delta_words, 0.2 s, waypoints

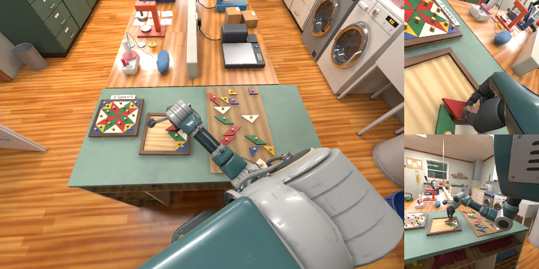R -126 644 424, 1 100 -1, -37 1 93, 1, tips 16 35 124, 16 58 126, 6 44 68, -10 41 61, -21 40 55. Base. Head -32 60. Camera 695, 0 87 49, 100 0 0

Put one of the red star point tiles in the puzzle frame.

R right 1 down 2 tipaway 0 close 1t500506498i501493498m500500501r500500500l500500500 B500500500
